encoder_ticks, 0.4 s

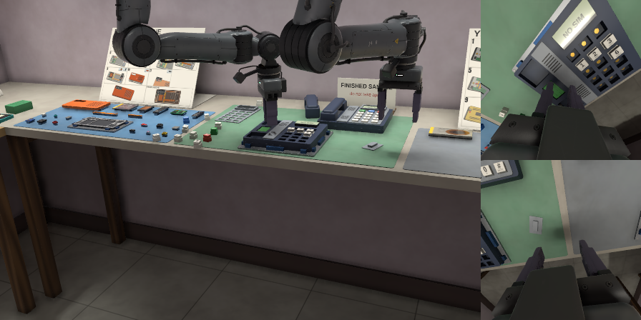R joints -22 -12 25 116 -33 -92 5, 272 -310 101, 0 1 -100, 1 -100 -1, 71. L joints -9 7 -34 98 -19 -87 -2, 291 43 57, 0 0 -100, -83 -56 1, 30. Torso joints 575. Base. Camera -986 -480 494, 83 41 -38, 42 -91 -6
1800,1907,2334,3372,1668,1004,2108,71,1950,2123,1658,3167,1827,1054,2028,30,575,0,0,2048

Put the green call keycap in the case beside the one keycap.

1799,1908,2334,3373,1668,1005,2109,71,1818,2124,1855,3253,1987,1084,2187,30,575,0,0,2048
